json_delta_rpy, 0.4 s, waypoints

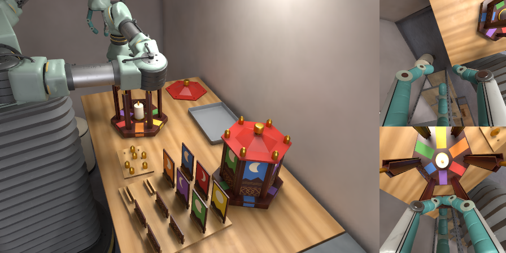R 410 -39 180, -4 5 -100, -100 -3 4, 1, tips 0 -7 147, 6 2 146, -9 6 147. L 451 221 283, 0 0 -100, 0 -100 0, 43, tips 0 30 147, 25 -15 147, -25 -15 147. Base. Camera 60 -1008 713, 46 66 -60, 83 -55 4

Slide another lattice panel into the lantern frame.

{"right": {"position": {"x": 1.0, "y": -1.6, "z": -55.4}, "rotation": {"roll": 14.3, "pitch": 9.2, "yaw": 1.2}, "thumb": {"thumb_x": 0.0, "thumb_y": 9.6, "thumb_z": -5.2}, "index": {"index_x": -11.5, "index_y": -4.9, "index_z": -7.1}, "middle": {"middle_x": 12.5, "middle_y": -8.8, "middle_z": -8.0}}, "left": {"position": {"x": 0.0, "y": 0.1, "z": -0.1}, "index": {"index_x": 0.2, "index_y": -0.3, "index_z": 0.1}, "middle": {"middle_x": -0.3, "middle_y": -0.2, "middle_z": 0.1}}}
